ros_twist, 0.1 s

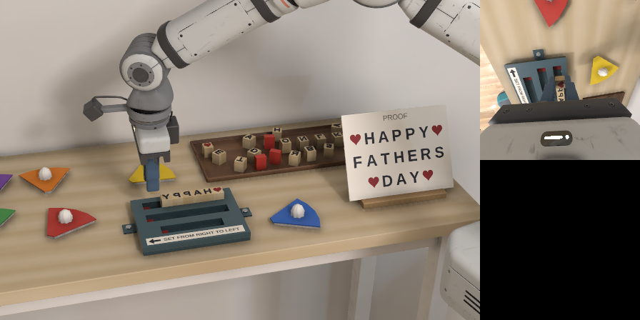R 546 489 70, 12 -3 -99, 96 -23 13, 19. Base. Camera -492 886 743, 76 -41 -50, -47 -88 1

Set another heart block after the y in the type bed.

twist: {linear: {x: -0.002, y: 0.004, z: -0.003}, angular: {x: 0.00, y: 0.00, z: 0.00}}
gripper: {position: 0.000}
cmd_vel: {linear: {x: 0.000, y: 0.000}, angular: {z: 0.00}}
